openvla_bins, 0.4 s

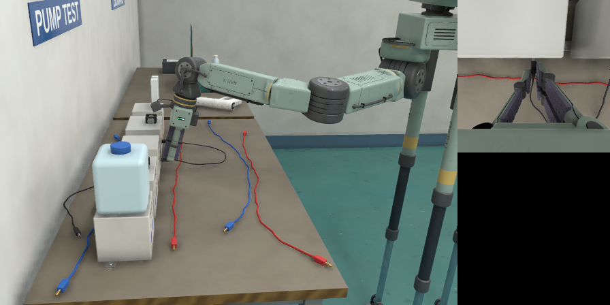R -162 4 1242, -27 91 33, -10 -37 93, 9. Base. Camera 512, 2 -93 -36

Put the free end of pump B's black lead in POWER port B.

128 129 128 128 128 128 43 128 128 128
